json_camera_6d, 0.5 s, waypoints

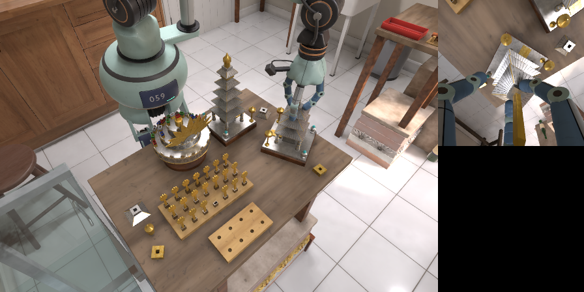R 214 -110 727, 2 67 74, 45 -67 60, 45, tips 0 -47 147, 20 11 148, -19 10 147. Base. Camera 655, -3 -65 -76
{"arm": {"position": [0.214, -0.110, 0.727], "rotation": [-0.895, -0.319, 0.312, 0.446, -0.668, 0.596], "gripper": 0.045, "thumb": [0.000, -0.047, 0.147], "index": [0.020, 0.011, 0.148], "middle": [-0.019, 0.010, 0.147]}, "base": [0.000, 0.000, 0.000]}

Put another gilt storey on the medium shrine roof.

{"arm": {"position": [0.214, -0.111, 0.727], "rotation": [-0.895, -0.319, 0.312, 0.446, -0.668, 0.596], "gripper": 0.066, "thumb": [0.000, -0.064, 0.146], "index": [0.025, 0.014, 0.147], "middle": [-0.026, 0.014, 0.147]}, "base": [0.000, 0.000, 0.000]}
